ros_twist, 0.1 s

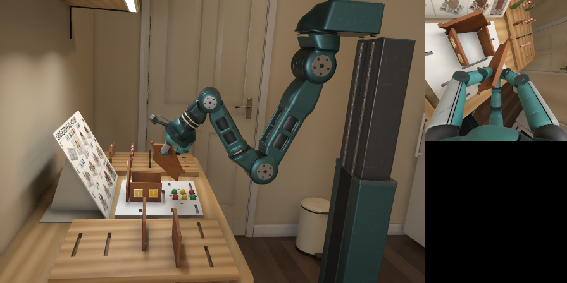R 493 -35 198, 32 -66 -68, -60 -70 39, 3, tips 0 -16 152, 6 3 153, -6 4 152. Base. Camera 350 1161 513, 1 -97 -22, -100 -3 7

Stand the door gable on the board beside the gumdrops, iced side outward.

twist: {linear: {x: -0.021, y: -0.084, z: -0.044}, angular: {x: 1.13, y: -0.17, z: -1.25}}
gripper: {position: 0.002}
thumb: {thumb_x: 0.000, thumb_y: 0.000, thumb_z: 0.000}
index: {index_x: 0.000, index_y: 0.000, index_z: 0.000}
middle: {middle_x: 0.000, middle_y: 0.000, middle_z: 0.000}
cmd_vel: {linear: {x: 0.000, y: 0.000}, angular: {z: 0.00}}
